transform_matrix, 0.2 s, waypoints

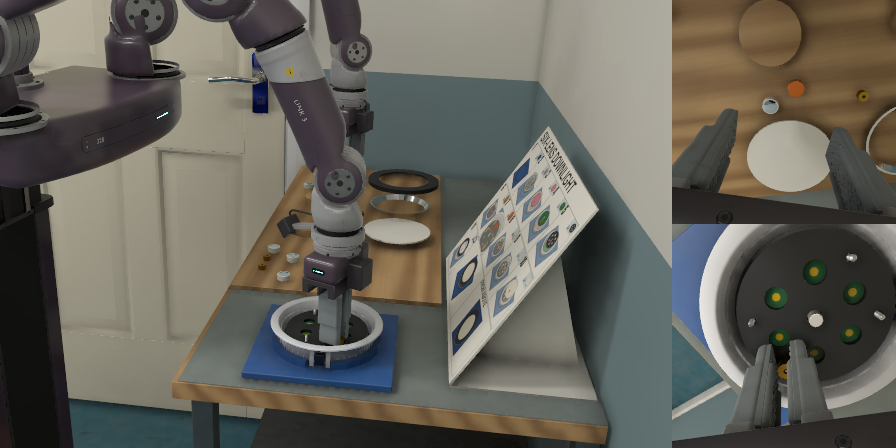R 483 -82 50, 0 0 -100, 23 97 0, 12. L 370 377 140, 1 -1 -100, 18 98 -1, 72. Base. Camera 718 -951 553, -25 90 -36, 96 28 4
right matrix: -0.973 0.232 0.000 0.483 0.232 0.973 -0.004 -0.082 -0.001 -0.004 -1.000 0.050; gripper: 0.012
left matrix: -0.983 0.183 0.005 0.370 0.183 0.983 -0.009 0.377 -0.007 -0.008 -1.000 0.140; gripper: 0.072
base: 0.000 0.000 0.000

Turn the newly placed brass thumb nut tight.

right matrix: -0.727 0.687 -0.003 0.485 0.687 0.727 -0.005 -0.078 -0.001 -0.006 -1.000 0.050; gripper: 0.007
left matrix: -0.982 0.191 0.005 0.370 0.191 0.982 -0.010 0.377 -0.007 -0.009 -1.000 0.140
base: 0.000 -0.001 -0.001
